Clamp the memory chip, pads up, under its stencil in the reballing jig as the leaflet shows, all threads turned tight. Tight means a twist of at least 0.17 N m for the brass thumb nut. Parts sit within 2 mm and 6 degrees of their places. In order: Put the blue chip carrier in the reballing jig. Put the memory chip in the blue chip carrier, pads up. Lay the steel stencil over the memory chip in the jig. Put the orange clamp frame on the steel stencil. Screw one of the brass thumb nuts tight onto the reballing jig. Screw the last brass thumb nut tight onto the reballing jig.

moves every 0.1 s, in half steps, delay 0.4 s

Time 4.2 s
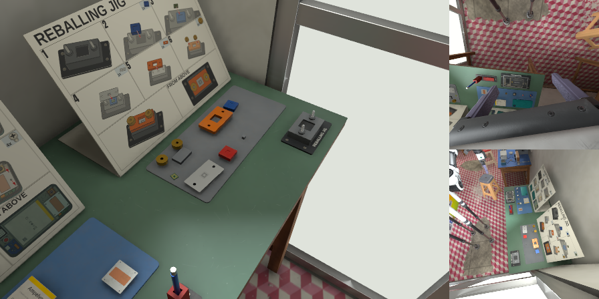C546 R483558217499600500477500403110e508527135

hold
R500504512500504500500
R498508531500512500500
R495514555500520500500
R492520574500526500460
R490526592500534500460e427508573
R490530606500540500460
R490532618502542500463
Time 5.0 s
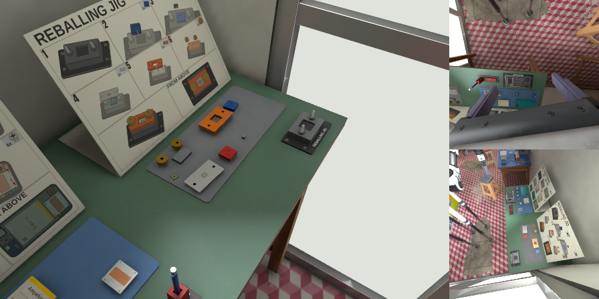C546 R483559221500600500472500404110e505527136

R489534625502544500500
R489534625502546500500e443512615
R489536625500546502500e453512617
R489538625502546502500e460520619
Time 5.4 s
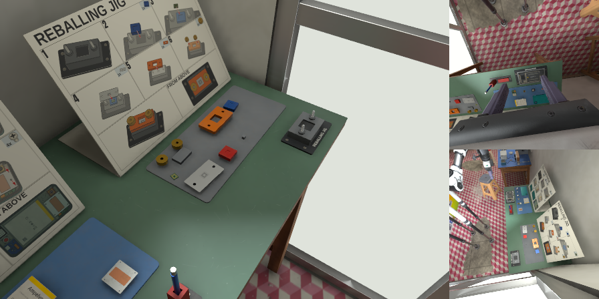C546 R481565241500600499448499414060e491528151

R489542625502546500500e466530618
R488548621502546500500e474536617
R488552619502546502500e481538614
R489560614502546502500e489544609
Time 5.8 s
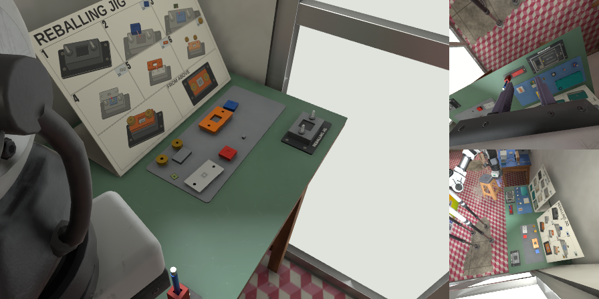C546 R479572267500600499424499436045e479530176

R489568611502546500500e496546603
R488578603502546500500
R488586592502544500500
R491586580502540502500
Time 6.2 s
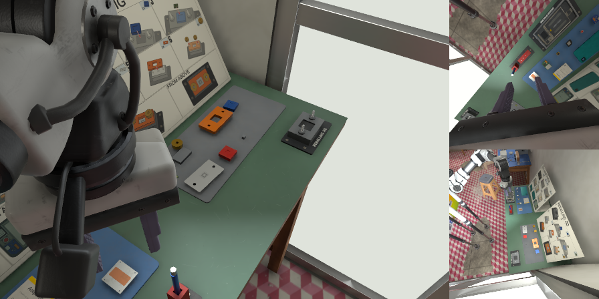C546 R476582292500600499407500464045e473537200

R493576568502536502500e510544561
R493562553502530502500e510534547
R494548541502522500500e509528539
R495532525502514500500e505520524
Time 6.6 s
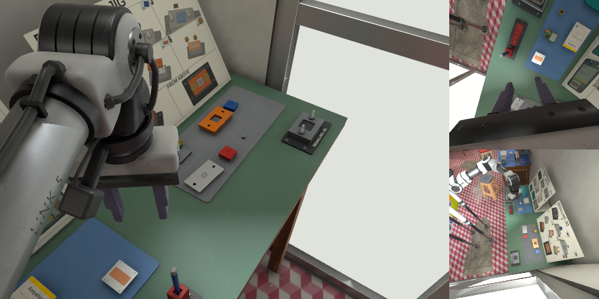C546 R475599312501600499400501496045e473548221

R497514510e503504506
hold
hold
hold
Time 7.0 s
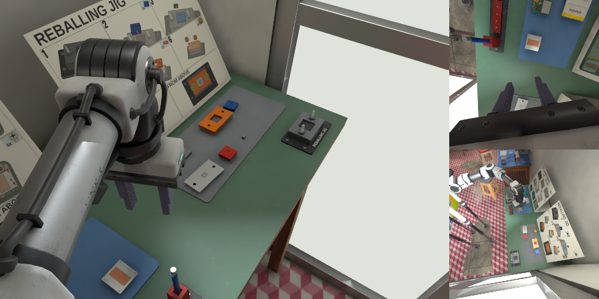C546 R474611323500600499401501516045e476556233

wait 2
B502496498
B505490494
B508484489
B510478485
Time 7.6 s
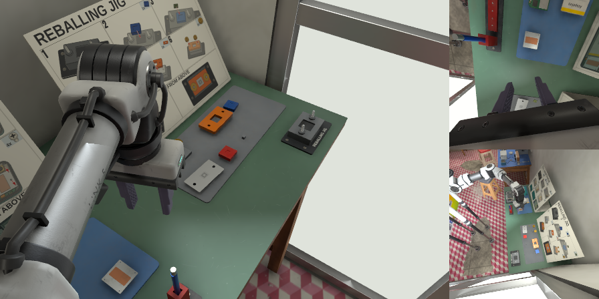C546 R474612324500600500401500517045e476556233

B513472482
B515466479
B517462476
B518460473
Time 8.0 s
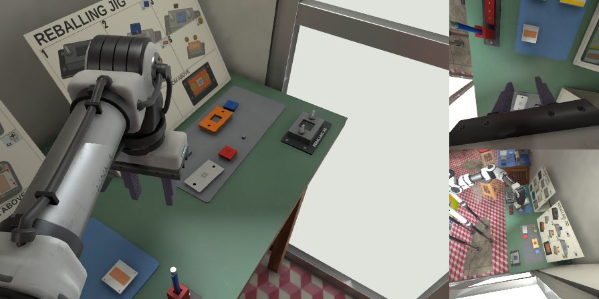C546 R475612329500600500402500519045e476556239

B519458472
B520457472
B520456472
B519458473
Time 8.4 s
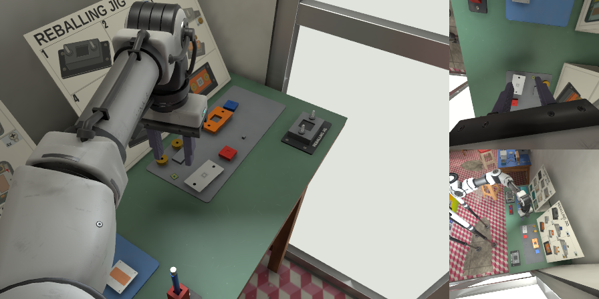C546 R481612352500600500403500524045e477556262

B518460474
B517463476
B515467478
B513472482
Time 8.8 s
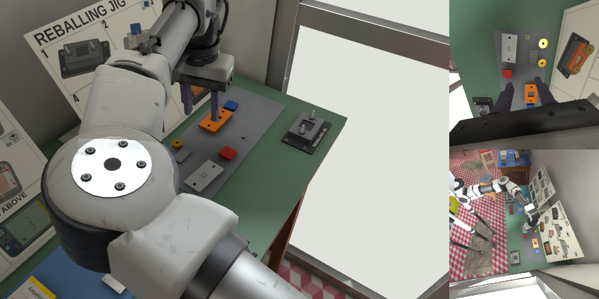C546 R492612382500600500405500532045e481556292

B510478486
B508484490
B505490493
hold
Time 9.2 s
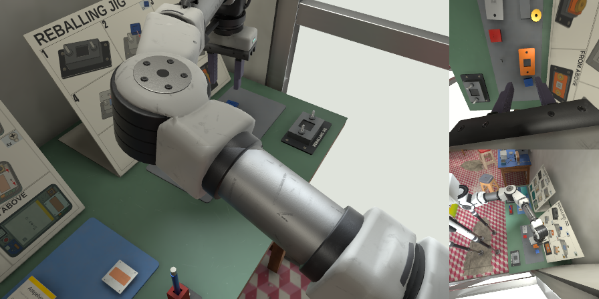C546 R504612407500600500408500539045e486556319

hold
hold
hold
hold
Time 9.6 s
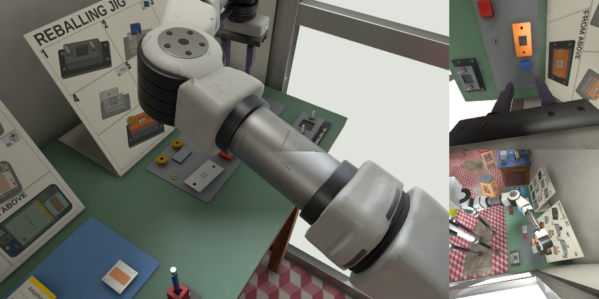C546 R510612419500600500409500542045e489556331

hold
hold
hold
hold
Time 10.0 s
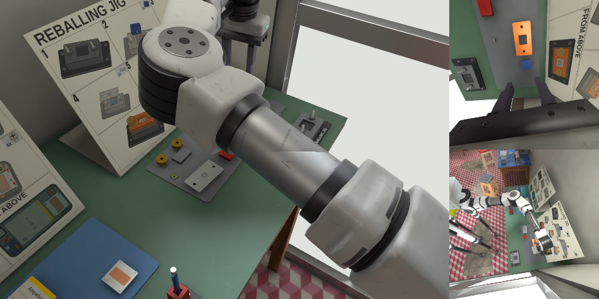C546 R510612419500600500409500542045e489556331

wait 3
R498516498
R494534497
R491552495
R491558495
R491558495e494522497
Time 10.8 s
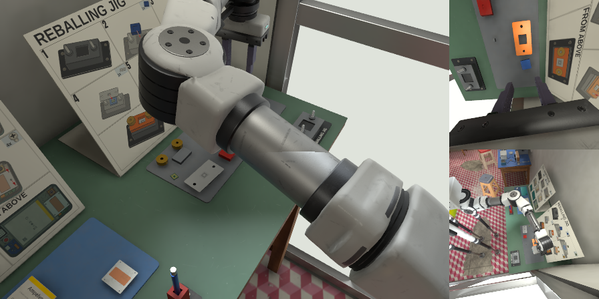C546 R510612419500600500409500542045e489556331

R491552495
R491540495
R494530497
R498516498
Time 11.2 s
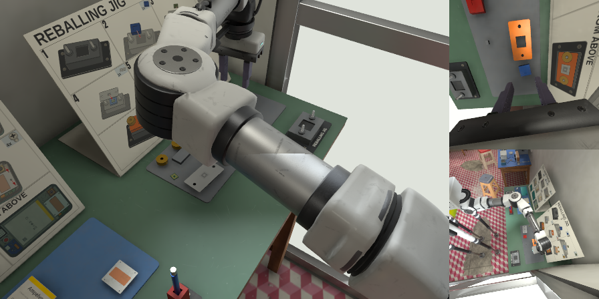C546 R508623418500600500409500542045e487561330

hold
hold
hold
hold
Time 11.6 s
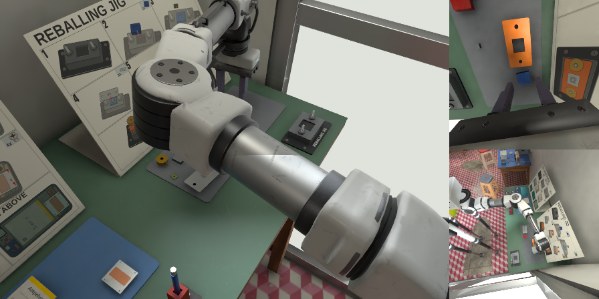C546 R507631417500600500409500542045e486565329

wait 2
R500512500
R500524500500498500500
R500530500
R500526500
R500516500
R500506500
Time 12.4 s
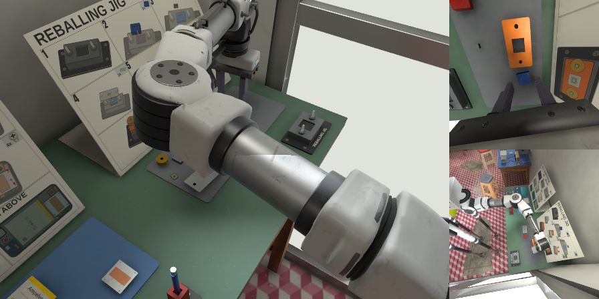C546 R507631417500600500409500542045e486566329

hold
R500500500500500500460
R500500500500500500460
R500500500500500500460
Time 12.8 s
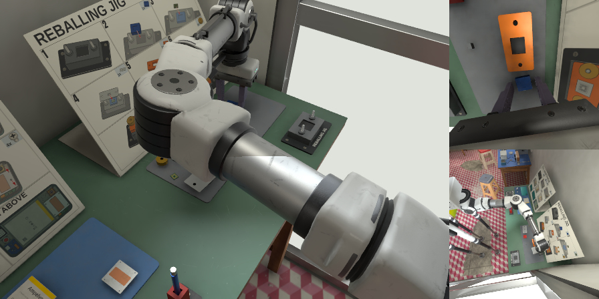C546 R507636417500600500409500541045e486569330

hold
R500500500500500500460
R500500500500500500470
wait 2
R500480500
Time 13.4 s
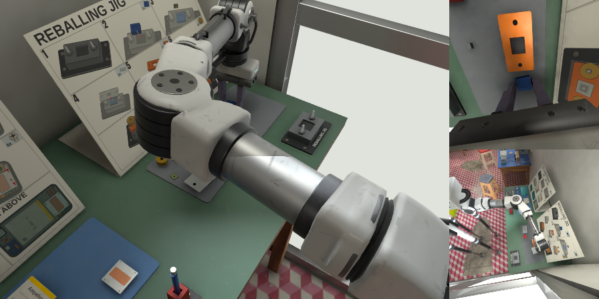C546 R507636417500600500409500541030e486569330

R500458500500502500500e502472502
R502436500500504500500
R509426495500504500500
R538432481500506500500
R570450466498508500500e496468488
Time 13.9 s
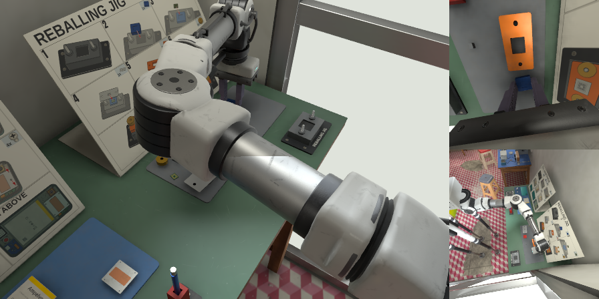C546 R507634417500600500409500541029e486568330

R597474454498508500500e499472494
R606492451500508500500e499484496
R610502447500508500500e502494502
R608502447498508498500e507492507
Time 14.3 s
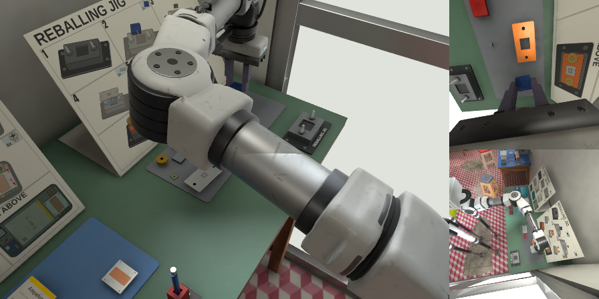C546 R512620415500600501411500545029e486561328

R602506452498508498500
R591514457500508500500
R561534472500506500500
R530550486
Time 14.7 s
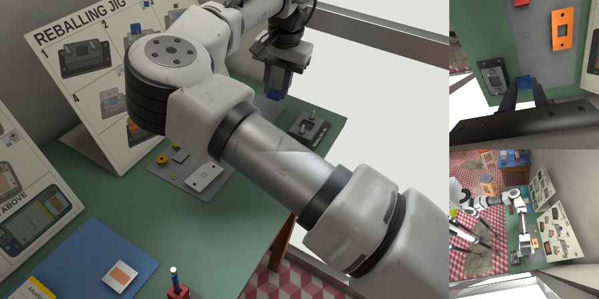C546 R534618404499600501413499550029e486557328

R512550496e501522506
R502536500e498512500
R500518500e500508502
Re498504498
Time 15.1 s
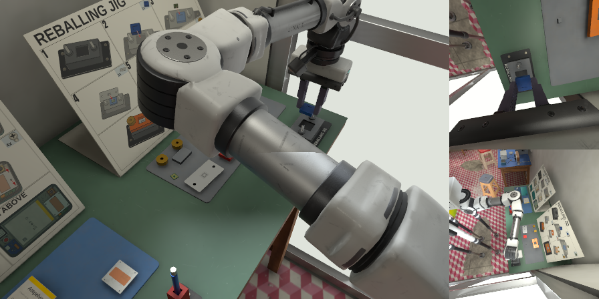C546 R550623397499600500416499554029e488558331

hold
R498500500
hold
hold
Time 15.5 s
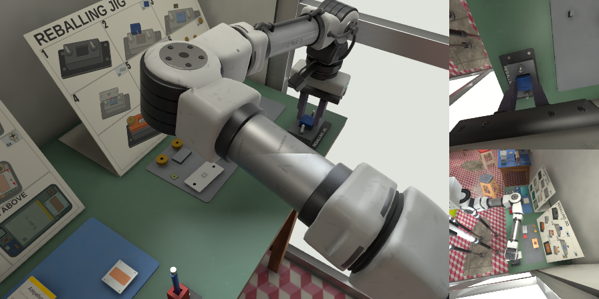C546 R551629396500600500416500554029e489561332

hold
R502504500492502499500
R502508498484502498500
R502510498481500496500
R502506500488500498500
R500504500
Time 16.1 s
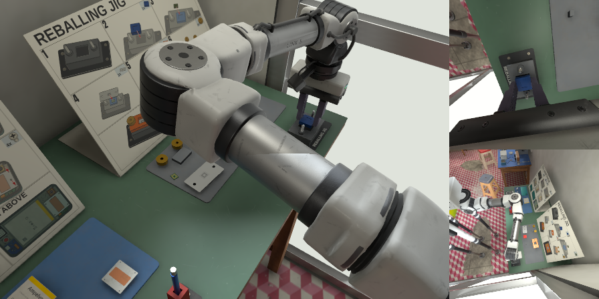C546 R550630396500600500416500554029e489561332

R500502500
R498500502
R499500506
R501500506
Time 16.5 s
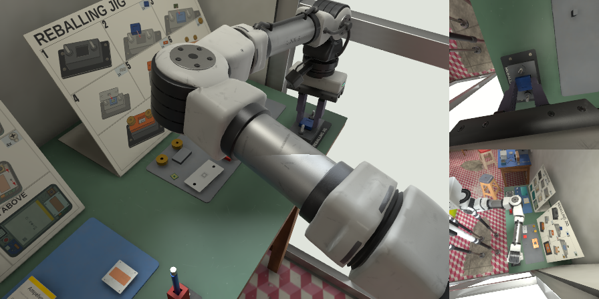C546 R551631396502599489416507554029e491564335

R501500506
R499502504502500500500
R499504504506500501500
R498506502512500502500
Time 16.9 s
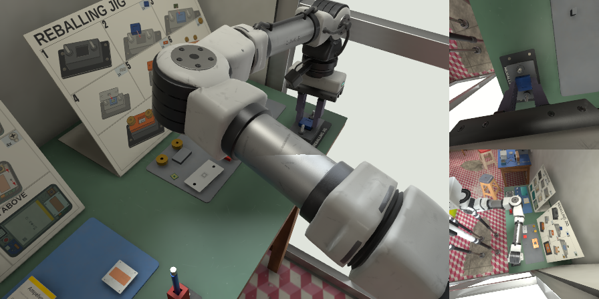C546 R551631397502599489416507554029e491564335

R500508500514500502500
R500506500514500502500e490490487
R500504498512500502500
hold
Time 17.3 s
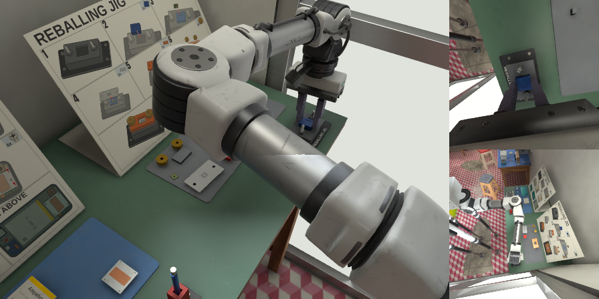C546 R551632397501600491416506554029e491564335

hold
hold
R500500500500500500510
R500500500500500500509
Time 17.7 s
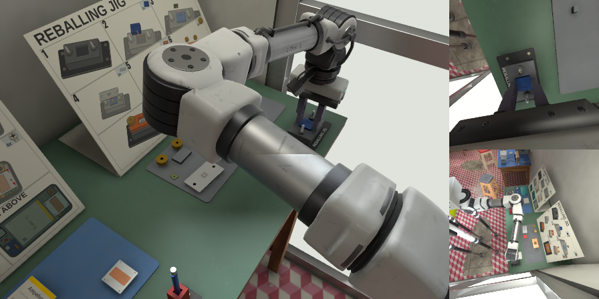C546 R551633396500600500416499555029e489563333

hold
hold
hold
hold
hold
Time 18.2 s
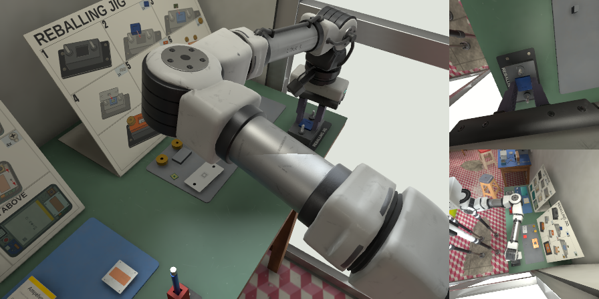C546 R551633397500600500416499555036e489562332

hold
R500480500
R498458498500498500481
R487438494500488500500
R472436486500476500500e484458470
R439454470500464500500
R411480454500456500500
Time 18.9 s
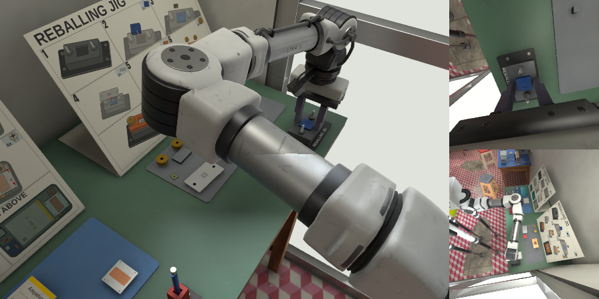C546 R551631396500600500416500555038e489562332

R392496446500450500500
R387500445500448500500e452490402
R387500445500448500500e458490397
R389500442498450500500e466492400
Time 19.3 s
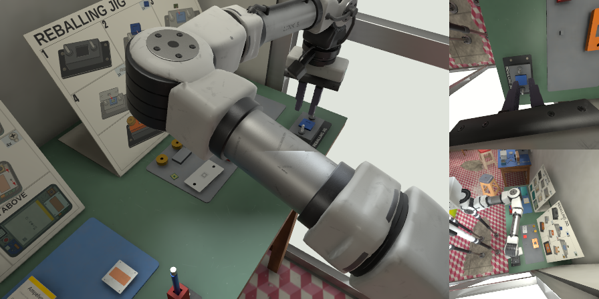C546 R544620393499600501409499541019e485555326

R387500443498450500500e473496403
R387500445500450500500e479498402
R387500445500450500500e485496407
R389502444500450500500e492496414
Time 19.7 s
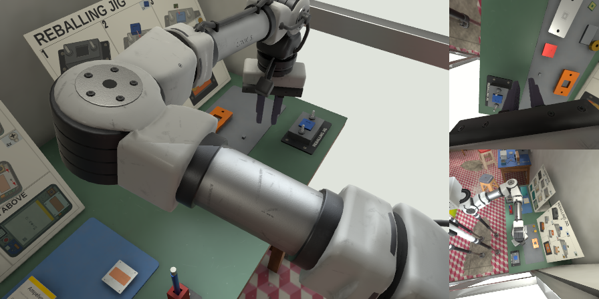C546 R521619382499600501400499505019e474553305

R394504448500452500500e496500424
R407512454500456500500e497506436
R435530468500462502500e499510462
R465548483500470502500e498518484
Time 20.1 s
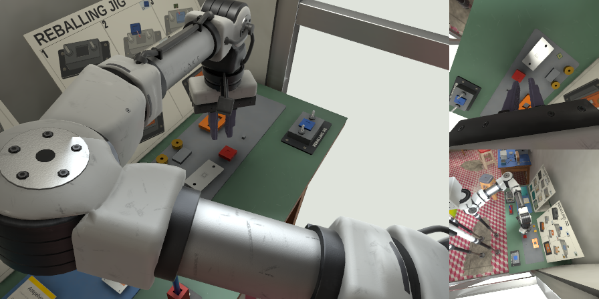C546 R501619371500600501404500474019e470553285

R487550494500482500500e498518498
R496538499e497518505
R500520502
hold
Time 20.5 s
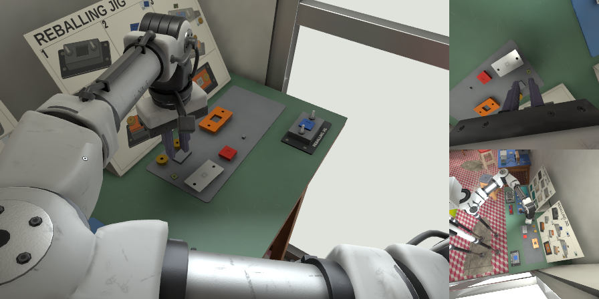C546 R479622360499600501419500441019e469554271

hold
hold
hold
hold
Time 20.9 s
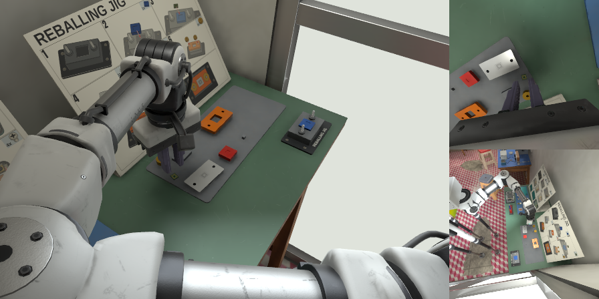C546 R477630360499600501425500434019e468558271

hold
R500518498498498500500
R500534498
R500538500500498500500
R500532500
R500522500
R500512500
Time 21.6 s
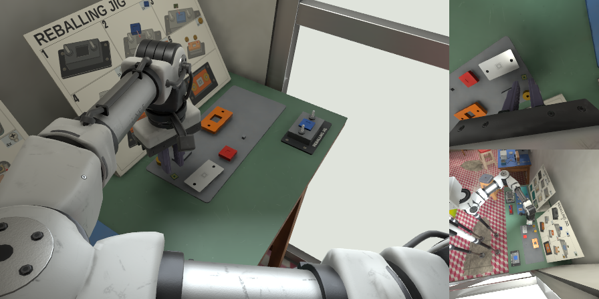C546 R477631360499600501425500434019e468558271

hold
hold
R500508500500500500497
R500508500500500500496
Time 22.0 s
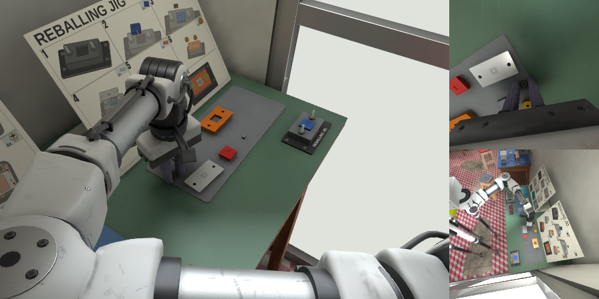C546 R478638360499600500425500434019e468562272

hold
hold
R500508500500500500497
hold
R500508500500500500497
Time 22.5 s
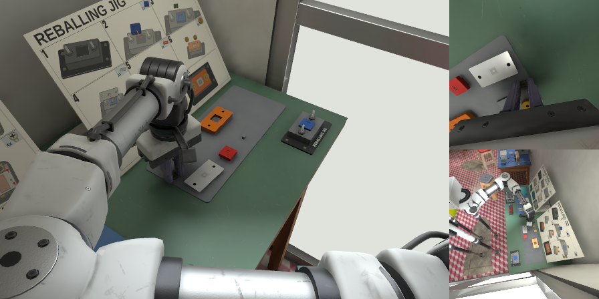C546 R478638360499600500425499434016e468562272

hold
hold
hold
hold
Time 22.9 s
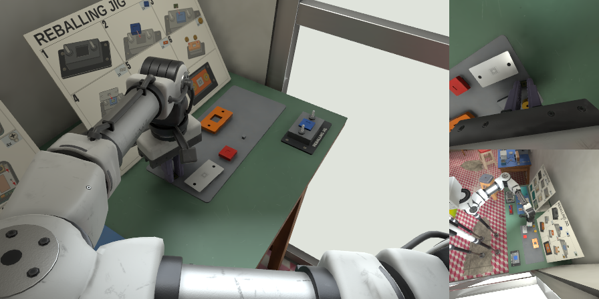C546 R478638360499600500425499434012e468562272

hold
R500486498500502500500
R500462498500506500500e503476495
R500430502502518500500e505462495
R511416505500530500500e506460497
R543428520500540500500e505468522
R578452540500546500500e505476550
R604476552500550500500e506486574
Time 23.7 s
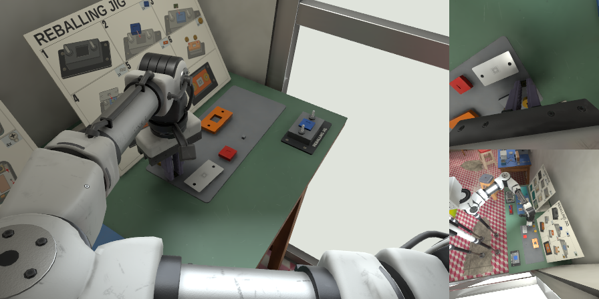C546 R478634359499600500424499435012e468560271

R615492557498550500500e506500588
R617500559500550500500e511504595
R617502559500550500500e518504601
R617502559500550500500e527504605
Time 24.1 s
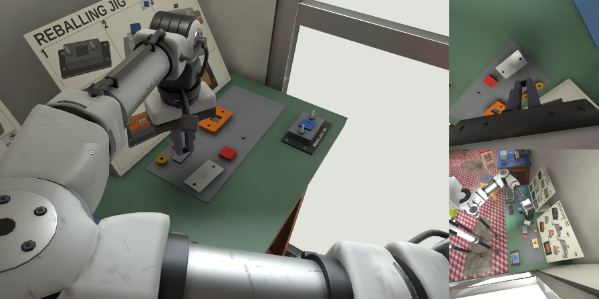C546 R486620364499600501410500457012e469553275

R617500559500550500500e532504605
R617500559500550498500e541506605
R615500557500548498500e546506601
R611504556500546500500
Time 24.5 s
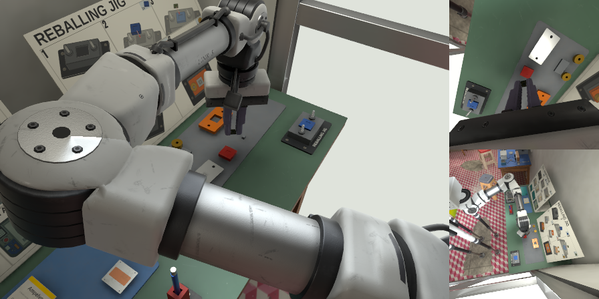C546 R510619376499600500400499492012e471553295

R600510551502544500500
R572530537502536500500
R541550521500526500500e523526537
R515550508500514500500
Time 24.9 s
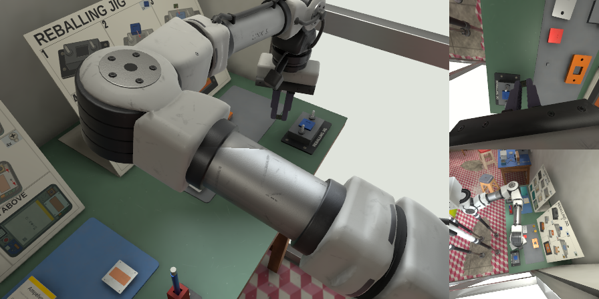C546 R534619388499600500404499528012e480554317

R504538501
R498520500
R498508500
hold
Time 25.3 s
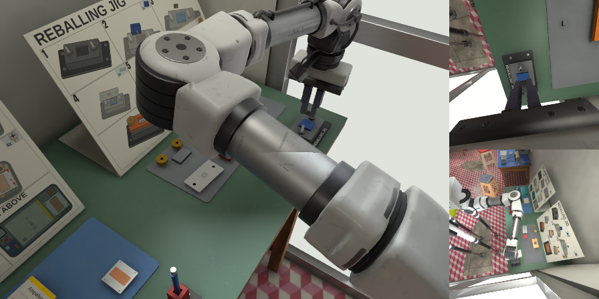C546 R550625396499600500415499552012e489558331

R500500500
hold
hold
hold
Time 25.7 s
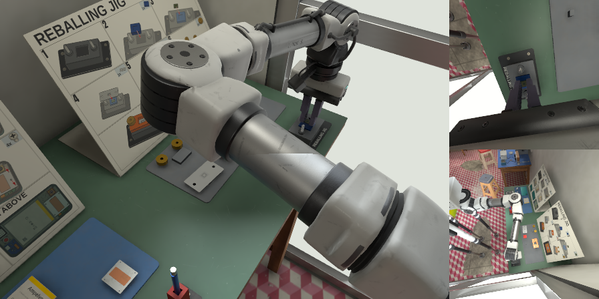C546 R550630396499600500416499554012e489561332

R502504500
R502508502500502500500
R502508502
R500506500
R500504500
R500504500
hold
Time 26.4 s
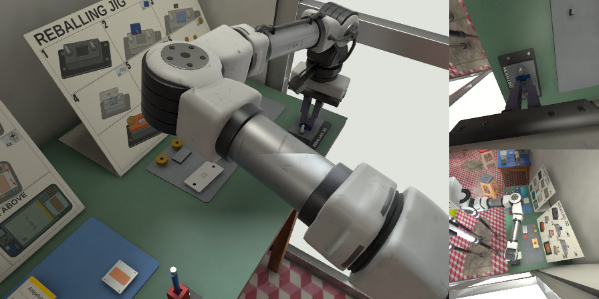C546 R551631396499600500416499555012e489562332

R500502500500500500505
hold
hold
hold
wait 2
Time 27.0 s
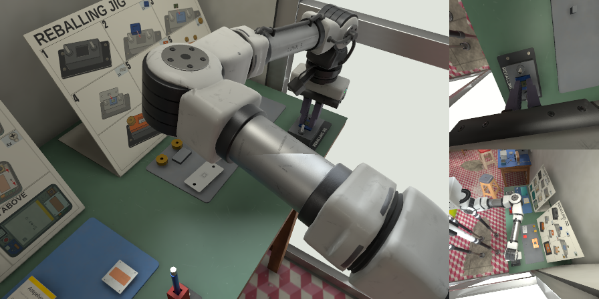C546 R551632396499600500416499555012e489562332

hold
hold
R500498500
R500494500500500500490
R500494500
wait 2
